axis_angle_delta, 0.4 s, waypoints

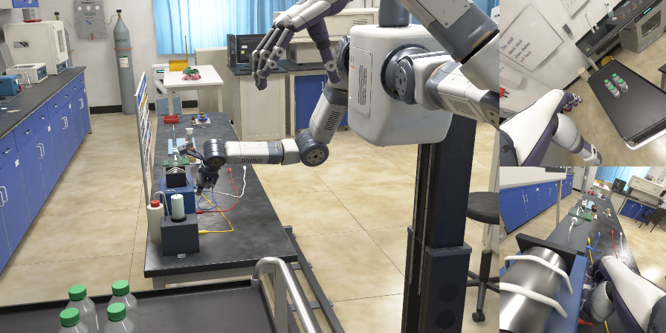R 550 -428 88, 34 -4 -94, -13 -99 0, 0, tips 12 38 105, 19 57 108, 7 45 63, -10 43 56, -22 42 51. L 383 434 604, 0 0 -100, -100 0 0, 96, tips 15 12 123, 21 -106 124, 4 -106 125, -13 -107 122, -28 -104 102. Base. Camera 555 1208 725, -11 -94 -32, -99 13 -3

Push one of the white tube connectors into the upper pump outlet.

right position: -0.2 0.0 0.2; rotation: 0.28 -0.57 0.78 0.2; gripper: 0.2; thumb: 0.0 -0.4 0.0; index: -0.1 0.3 0.0; middle: 0.0 0.0 0.1; ring: 0.0 0.0 0.0; little: 0.1 0.0 0.0
left position: 0.0 0.0 0.0
base: 0.0 0.0 0.0
